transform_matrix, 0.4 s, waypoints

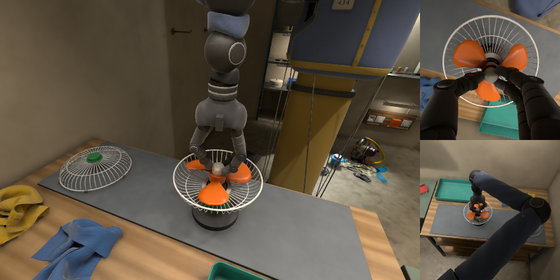R 775 -273 184, -1 0 -100, -30 95 1, 20, tips 0 -22 176, 15 20 178, -15 20 178. Base. Camera 1147 -139 490, -79 -34 -51, -41 91 4
matrix: -0.954 -0.300 -0.009 0.775 -0.300 0.954 0.003 -0.273 0.008 0.005 -1.000 0.184; gripper: 0.020; thumb: 0.000 -0.022 0.176; index: 0.015 0.020 0.178; middle: -0.015 0.020 0.178
base: 0.000 0.000 0.000

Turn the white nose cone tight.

matrix: -0.889 0.457 -0.015 0.773 0.457 0.889 0.002 -0.273 0.014 -0.005 -1.000 0.184; gripper: 0.005; thumb: 0.000 -0.007 0.170; index: 0.015 0.008 0.174; middle: -0.015 0.009 0.174
